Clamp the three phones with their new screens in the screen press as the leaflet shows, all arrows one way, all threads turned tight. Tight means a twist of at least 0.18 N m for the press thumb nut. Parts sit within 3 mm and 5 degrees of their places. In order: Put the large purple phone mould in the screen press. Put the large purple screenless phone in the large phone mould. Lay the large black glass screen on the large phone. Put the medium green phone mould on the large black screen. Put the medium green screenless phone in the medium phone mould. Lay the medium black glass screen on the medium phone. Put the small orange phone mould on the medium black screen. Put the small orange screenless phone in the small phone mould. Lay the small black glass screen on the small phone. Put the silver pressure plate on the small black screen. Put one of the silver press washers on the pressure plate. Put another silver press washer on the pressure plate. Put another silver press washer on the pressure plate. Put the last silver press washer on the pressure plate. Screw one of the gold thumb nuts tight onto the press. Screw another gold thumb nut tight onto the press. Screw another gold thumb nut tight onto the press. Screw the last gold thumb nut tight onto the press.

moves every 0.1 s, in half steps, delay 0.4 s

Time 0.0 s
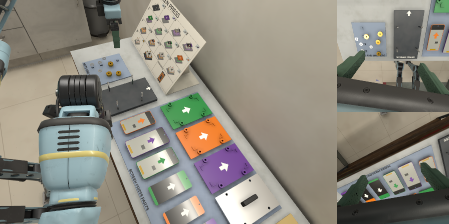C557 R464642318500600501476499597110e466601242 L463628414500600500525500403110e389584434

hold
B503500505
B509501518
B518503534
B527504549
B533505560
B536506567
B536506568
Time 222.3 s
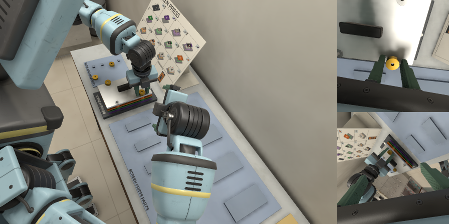C557 R507635345478573565480562424110e502621238 L488681392500600500592500539027e424615432

hold
L501500502500506500500
L501500502500544500500
L501500502500584500500e501508502
L501500502500604500500
L501500502500608500500e500510503
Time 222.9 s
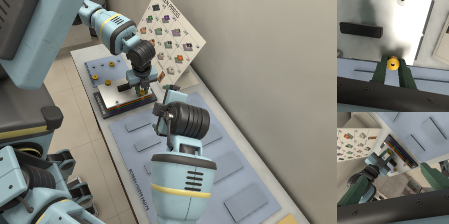C557 R506635344479573565480562424110e502621238 L488681392500600500592500538023e424615432

L501500502500608500500
L501500502500608500500e501508502
L501500502500608500500
L501500502500608500500e498504501
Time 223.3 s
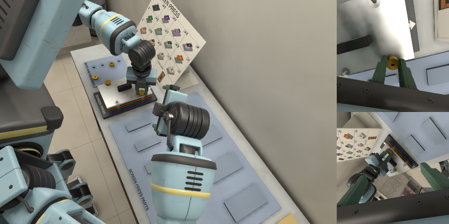C557 R506635344479573565480562424110e502621238 L488681392500600500598500479023e424617433

L501500502500608500500
L501500502500608500500
L501500502502606499500
L501500502502608499500e500506503
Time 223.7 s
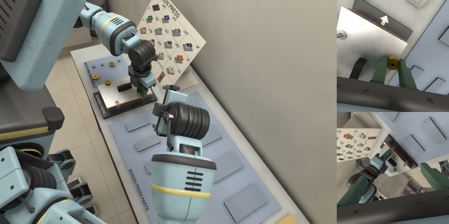C557 R506635344478573565479562424110e502621238 L488681392500600500553500415023e424619433

L501500502500608500500
L501500502500608500500e498502501
L501500502502608499500
L501500502502606499500
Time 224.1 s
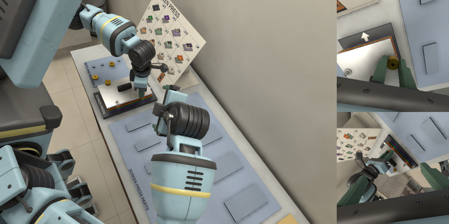C557 R507635344479573565480562424110e502621238 L488681392500600500477500403023e424621434

L501500502502606499500
L501500502502608499500e497500503
L501498502502608499500
L501498502502606499500
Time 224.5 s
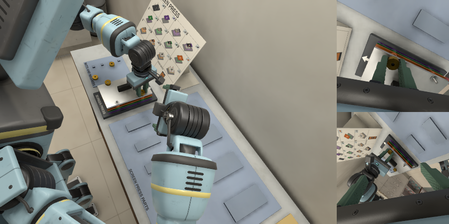C557 R507634344479573565480562424110e502621238 L488681392500600500420500441023e424622434

L501498502502606499500e497502503
L501498502502608499500
L501498502502608499500
L501498502502608499500e497500503
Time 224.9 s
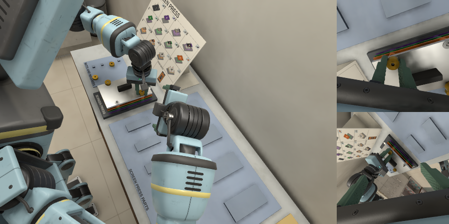C557 R506635344478573565480562424110e502621238 L488681392500600500401500516023e424623434

L501498502500608500500
L501498502500606500500
L501498502502606499500e497498503
L501498502502600499500
